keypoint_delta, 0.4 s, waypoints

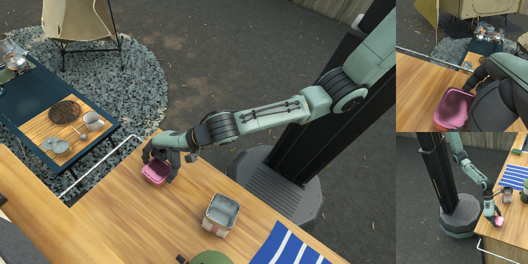R -69 682 337, -26 90 -34, -80 0 60, 50, tips 20 9 149, 19 104 150, 8 52 83, -13 49 74. Camera 1523, 7 82 58, 100 -8 0

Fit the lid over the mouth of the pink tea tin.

R540430480489500508511500492t501521499i502479499m500500495r500502495
